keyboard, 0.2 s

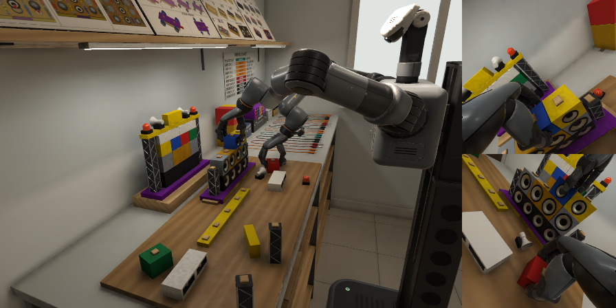R 157 456 1127, 0 100 0, -100 0 2, 45, tips 17 15 124, 26 76 125, 6 77 125, -15 77 121. L -8 319 1081, -1 100 1, 92 1 -40, 50, tips 17 -12 124, 26 -78 125, 6 -78 125, -15 -79 121. Base. Camera 508, -2 34 94, 100 5 0

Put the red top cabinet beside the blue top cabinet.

R> x15 L> r8 z13 thumb 0 6 0 index 1 -8 0 middle 0 -6 0 ring -1 -8 0
